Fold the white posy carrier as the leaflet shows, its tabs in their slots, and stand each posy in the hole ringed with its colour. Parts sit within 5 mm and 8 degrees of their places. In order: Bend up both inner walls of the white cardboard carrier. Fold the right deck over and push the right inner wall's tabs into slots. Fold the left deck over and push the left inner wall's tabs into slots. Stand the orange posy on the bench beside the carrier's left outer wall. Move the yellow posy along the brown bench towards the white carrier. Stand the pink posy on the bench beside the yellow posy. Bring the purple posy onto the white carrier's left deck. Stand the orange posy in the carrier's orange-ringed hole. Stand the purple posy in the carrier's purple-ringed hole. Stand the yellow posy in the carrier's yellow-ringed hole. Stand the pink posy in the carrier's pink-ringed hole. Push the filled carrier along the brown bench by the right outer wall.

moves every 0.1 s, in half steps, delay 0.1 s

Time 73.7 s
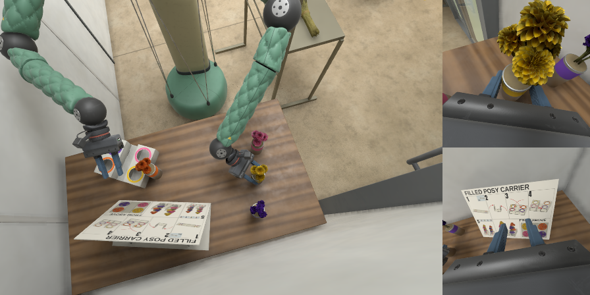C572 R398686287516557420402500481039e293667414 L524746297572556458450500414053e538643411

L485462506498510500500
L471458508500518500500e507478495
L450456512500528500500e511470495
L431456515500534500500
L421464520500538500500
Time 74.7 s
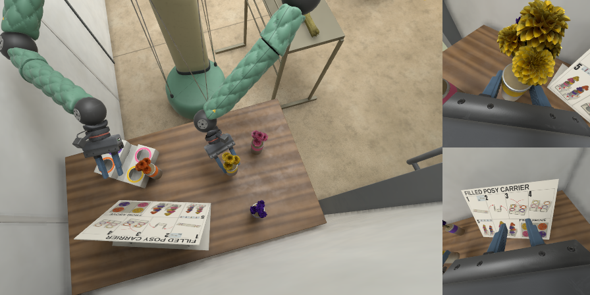C572 R398686287516557420402500481039e293667414 L495730303544555429415500447053e550629414

L414492523500536500500
L412496525500538500500
L414498525500538500500
L412498525500538500500e478498485
L412496525500538500500e478496485
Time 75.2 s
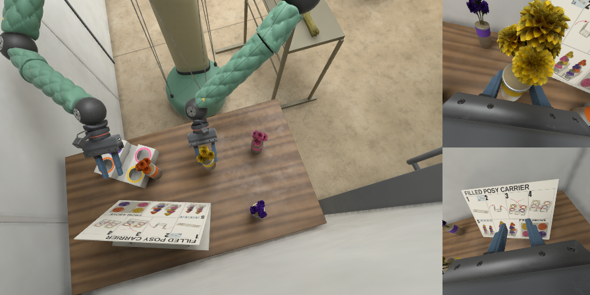C572 R398686287516557420402500481039e293667414 L469729310513555418401500484053e549627413

L416496525500536500500e476500485
L424496524500532502500e478504487
L435496520500528502500e478504487
L449496517500518500500
L462496515
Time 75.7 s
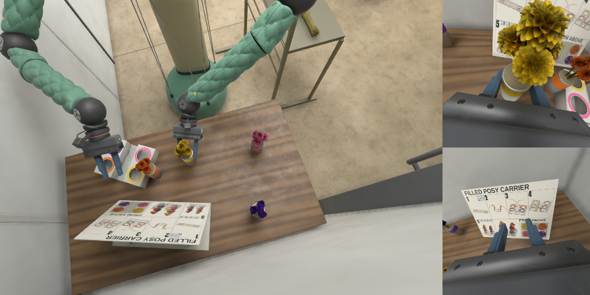C572 R398686287516557420402500481039e293667414 L448729315488555418401500514053e546625410

L479498509
L489498507
L497496504
hold
hold
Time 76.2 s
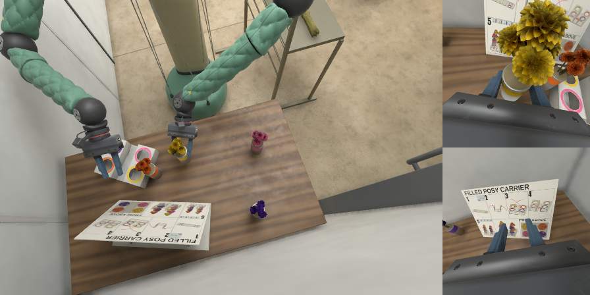C572 R398686287516557420402500481039e293667414 L443729317487555418401500516053e543625408

hold
hold
L502498502
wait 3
L499500496
L493504491
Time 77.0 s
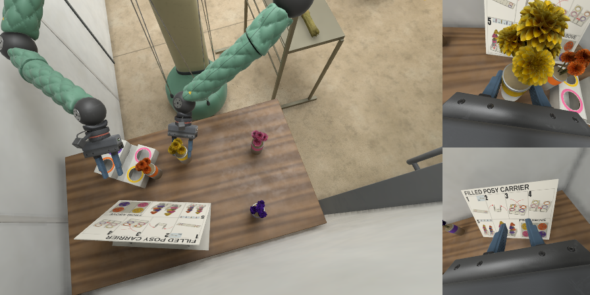C572 R398686287516557420402500481039e293667414 L443730316487555418401500516053e543625408

L493506491
L497510496
L500520500
L501530504
L501542504
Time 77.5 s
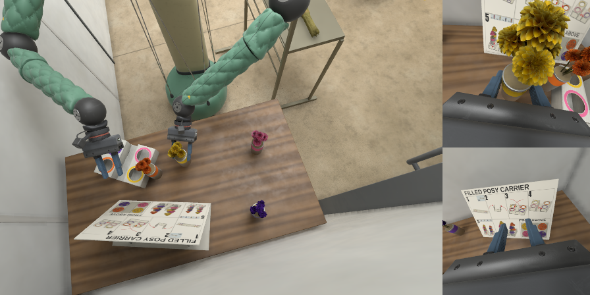C572 R398686287516557420402500481039e293667414 L442734314487556418401500515053e540628408

L499550504
L500546502
L502536502
L502522502e480520497
L501510504500502500517e484512496
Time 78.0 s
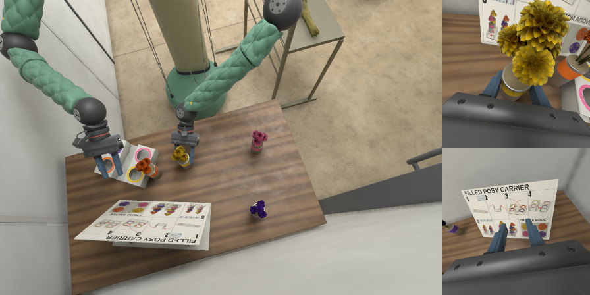C572 R398686287516557420402500481039e293667414 L442747314487556418401500516053e537638409

L502506502e483510494
L502506502500500500500
hold
hold
hold
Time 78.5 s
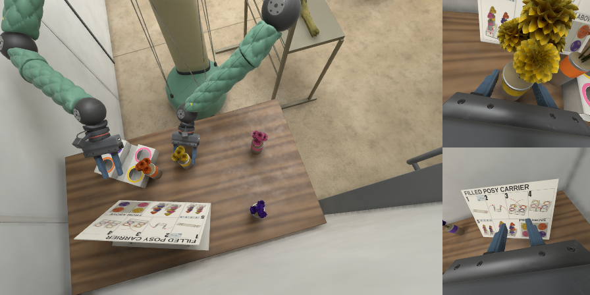C572 R398686287516557420402500481039e293667414 L442748314487555418401500516070e536639409

hold
hold
hold
L505484523
L510470544
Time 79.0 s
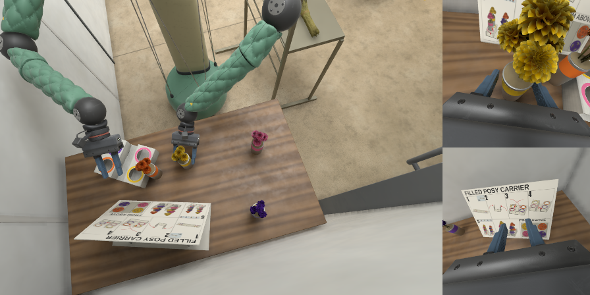C572 R397686287516557420402500481039e293667414 L442747315487555418401500516070e536638409

L528458560500496500500
L547454569500490500500
L570462564500478500500e547488526
L586474548502466502500e539494525
L596484535502462502500e537502527
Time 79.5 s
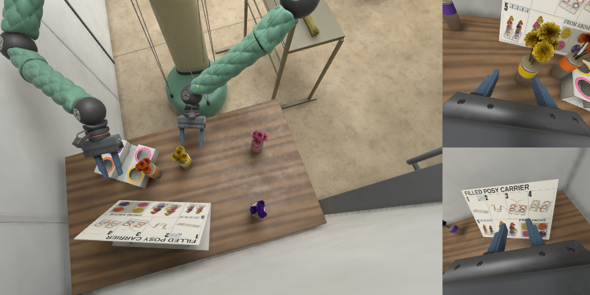C572 R398686287516557420402500481039e293667414 L454737331497556417400500504070e550633415

L598492525502462500505e531504524
L602494522502462498500
L604492524500462500509
L600494525500462500500
L600494525502462500500e521504521
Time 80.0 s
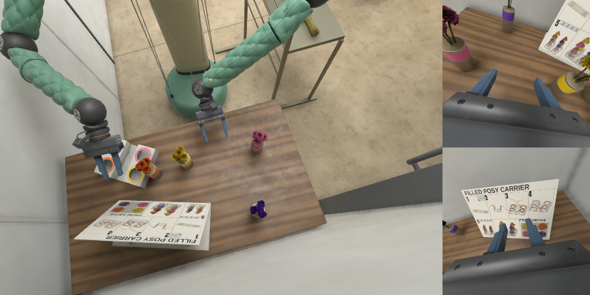C572 R398686287516557420402500481039e293667414 L482736338525557422405499469079e562633424

L600492525502462500500e523498521
L598492525502462498500e521502521
L586494522502470498500e519502521
L572494518500480500500e518500518
L550494515500490500500
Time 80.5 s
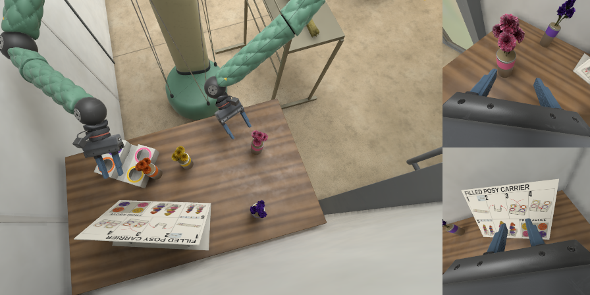C572 R398686287516557420402500481039e293667414 L508734343548558435419500441079e571632433

L537496511
L518494504
hold
hold
hold
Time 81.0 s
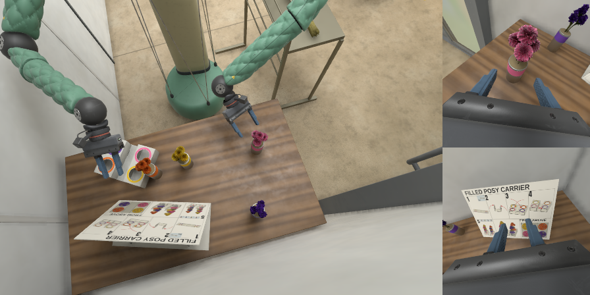C572 R398686287515557420402500481039e293667414 L515734345550558436421500438079e575630437

hold
L497496504
L496496503
hold
hold
hold
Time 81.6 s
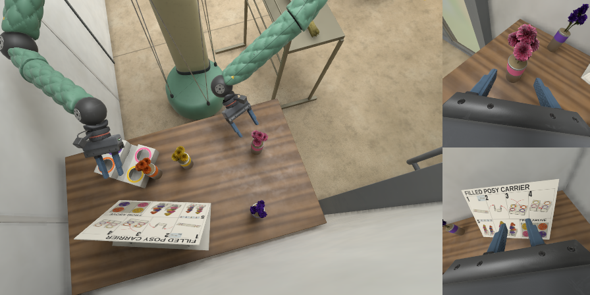C572 R398686287515557420402500481039e293667414 L514734345550558436421500438079e575630437

L508508489
L518522472
L530536460
L537542452
L532534460
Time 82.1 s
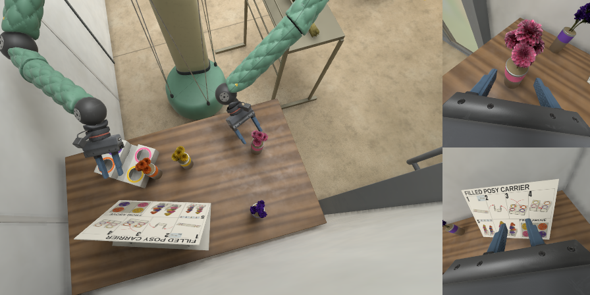C572 R398686287515557420402500481039e293667414 L519741338550558436421500438079e573633436

L522522471e476514481
L512514483e478508481
L507506491e482510485
hold
hold
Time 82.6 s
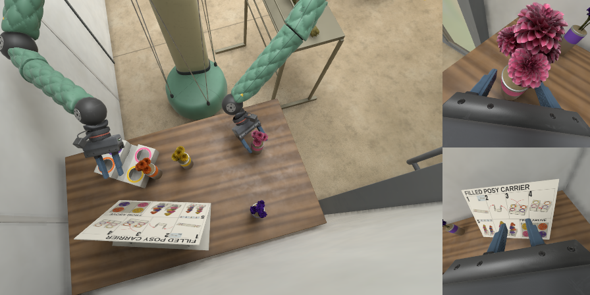C572 R398686287515557420402500481039e293667414 L524746331550558436421500438079e571635433

L498496502500500500465
L498498502
hold
hold
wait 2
L498486502
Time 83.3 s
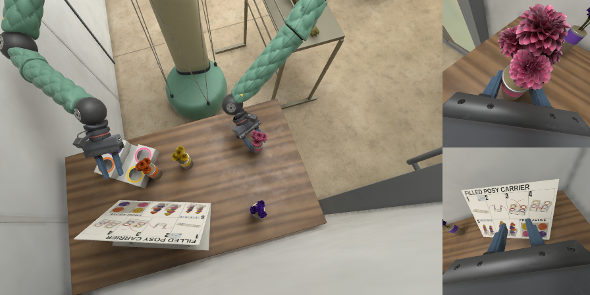C572 R398686287515557420402500481039e293667414 L524746331550558436421500438053e570635433

L496474503
L484460502500506500500
L463450503498514500500
L437446506498522500500
L416450509500530500500e490476481
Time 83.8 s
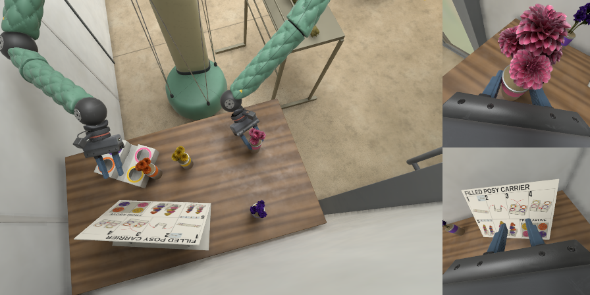C572 R398686287515557420402500481039e293667414 L520739331547558433418500443053e573631434

L404456507500532498500
L398464509500530500500
L392472510500532500500
L392480510500532500500e468498468
L394490510500532500500e463498463
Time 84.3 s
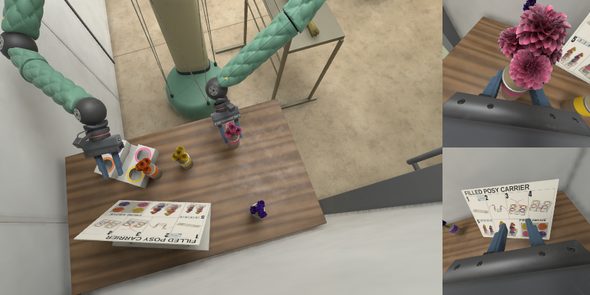C572 R398686287515557420402500481039e293667414 L494729333526558423405500469053e570626430

L392492512500532500500e459504462
L391494512498532500500e458508464
L393496514500532502500e456506464
L393498514500532502500e454506464
L397496513500530500500
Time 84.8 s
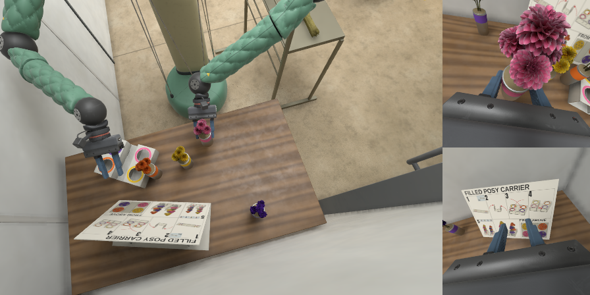C572 R398686287515557420402500481039e293667414 L465728336501558419400500498053e561626422

L405496514500528500500
L422496512500522500500
L442498508500512500500
L461496507
L477496505500502502500
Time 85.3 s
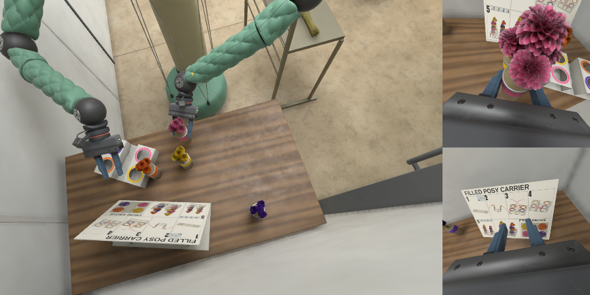C572 R398686287516557420402500481039e293667414 L441728338484558420402500520053e552627414

L489496505
hold
hold
hold
hold
hold
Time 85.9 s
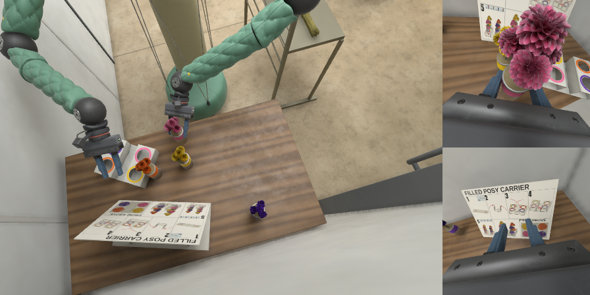C572 R398686287516557420402500481039e293667414 L438728339483558421402499521053e550628413

hold
L504498503
hold
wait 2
L495500495
L489504490
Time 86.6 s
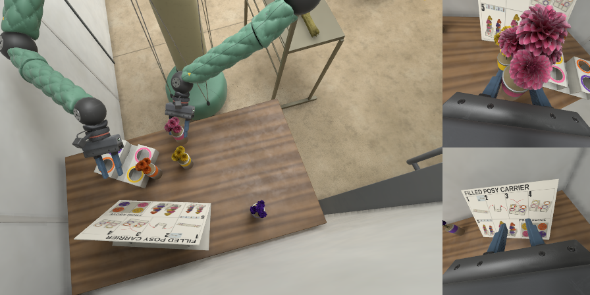C572 R398686287516557420402500481039e293667414 L438728339483558421402499521053e550628414

L491508491
L497512496e479508489
L500520502
L500528502
L502542502
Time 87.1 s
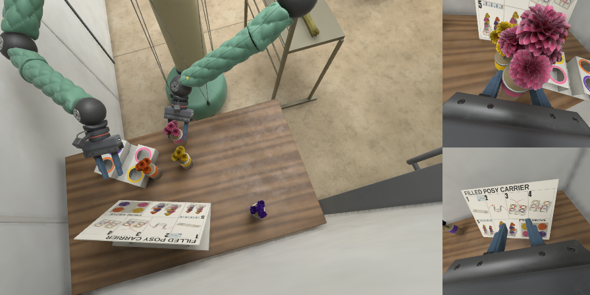C572 R398686287516557420402500481039e293667414 L437732336483558421402499521053e547630412

L501550504
L501548504
L499536504
L502522502
L500512502500500500517
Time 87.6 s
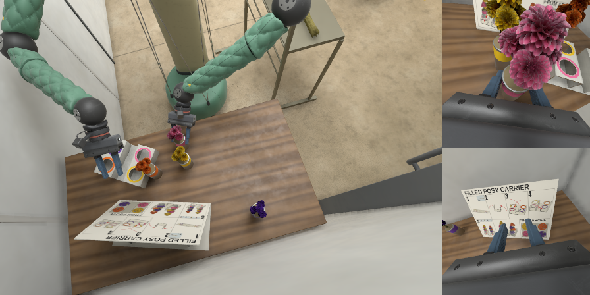C572 R398686287516557420402500481039e293667414 L437745336483558420402499521053e544639413

L500502502
hold
L502498502
hold
hold
hold
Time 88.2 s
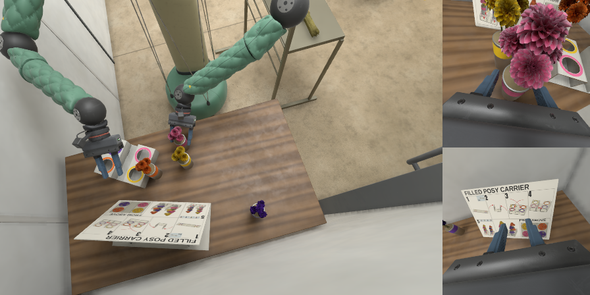C572 R398686287516557420402500481039e293667414 L437747336483558421402499521070e543640413

R502476502 L505484521
R502454502 L513470540e516484504
R501430504 L529456558
R499414504 L548452567498498500500
R502416502 L573464554498494500500
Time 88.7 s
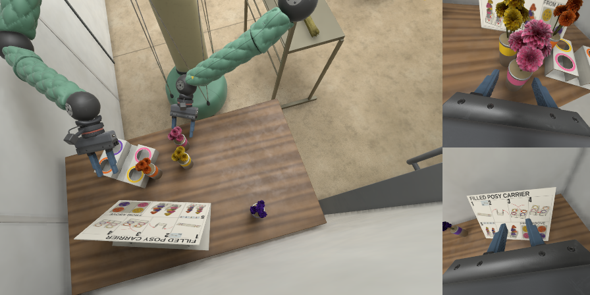C572 R398675287516557420402500481039e292664412 L441740346483558420402500520070e549637416

R504434503 L593476531498490500500
R502450500 L604488508498490500500e559480542
R500466500 L606496492498490500500e550478537
R498482500 L602498473498490500500
R498492502 L594498458498490500500
